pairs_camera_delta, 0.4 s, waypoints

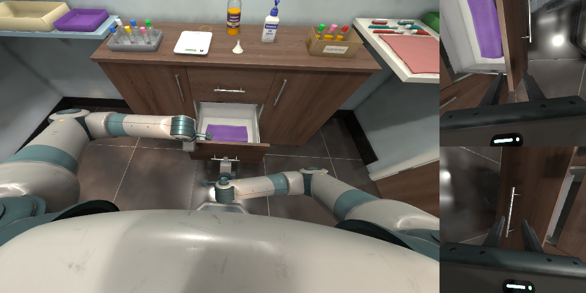R 31 89 788, 5 -30 95, 5 -95 -30, 42. L -120 -24 736, 1 14 99, -3 99 -14, 48. Base. Head 4 60. Camera 1209, 0 -50 -87

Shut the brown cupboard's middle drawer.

R: position x=+2 y=-10 z=+65 rotation rx=+0.7 ry=-0.2 rz=-0.3 | L: position x=+0 y=+0 z=+0 | base forward=+0 left=+0 turn_left=+0.0 | head pan=+0.0 tilt=-0.1
